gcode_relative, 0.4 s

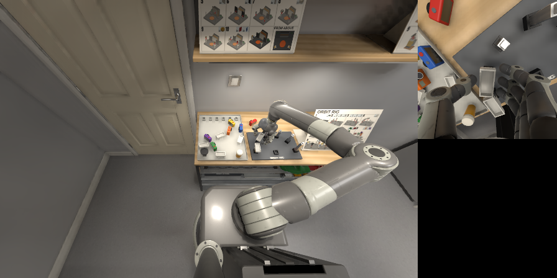R 555 -212 89, 4 3 -100, -60 -80 -5, 45, tips 0 -35 175, 30 33 178, 0 33 178, -30 33 178. Base. Camera 10 156 896, 55 -1 -84, -1 -100 0

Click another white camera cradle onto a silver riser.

G91 G1 X4.5 Y21.9 Z45.8 A0.0 B-0.1 C-1.5 S45.2
